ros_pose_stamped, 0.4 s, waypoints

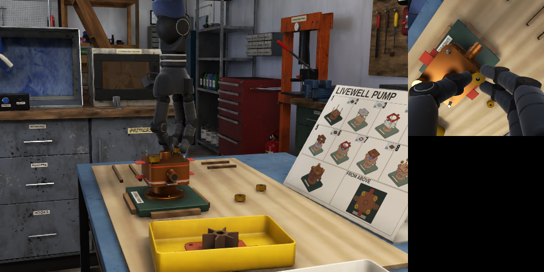R 603 56 135, 0 0 -100, 88 48 0, 12, tips 0 -18 176, 15 16 177, -15 17 178. Base. Camera 152 -927 331, 47 87 -16, 88 -47 1
pose: {position: {x: 0.6033, y: 0.0556, z: 0.1346}, orientation: {x: 0.510, y: 0.860, z: -0.001, w: 0.001}}
gripper: {position: 0.0118}
thumb: {thumb_x: 0.0000, thumb_y: -0.0178, thumb_z: 0.1763}
index: {index_x: 0.0152, index_y: 0.0160, index_z: 0.1772}
middle: {middle_x: -0.0152, middle_y: 0.0168, middle_z: 0.1782}
base: {forward: 0.0000, left: 0.0000, turn_left: 0.000}

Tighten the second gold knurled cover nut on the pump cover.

pose: {position: {x: 0.6034, y: 0.0554, z: 0.1347}, orientation: {x: 0.392, y: 0.920, z: -0.001, w: 0.001}}
gripper: {position: 0.0144}
thumb: {thumb_x: 0.0000, thumb_y: -0.0198, thumb_z: 0.1766}
index: {index_x: 0.0152, index_y: 0.0182, index_z: 0.1774}
middle: {middle_x: -0.0152, middle_y: 0.0190, middle_z: 0.1784}
